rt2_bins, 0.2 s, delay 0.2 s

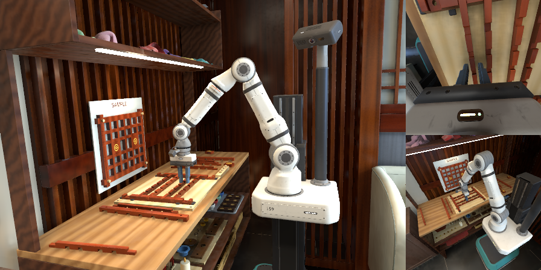R 180 -423 52, 0 0 -100, 0 -100 0, 22. Base. Camera 1335 142 455, -92 -37 -15, -37 93 -5

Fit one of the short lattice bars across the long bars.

0 144 122 129 128 128 100 204 128 128 128
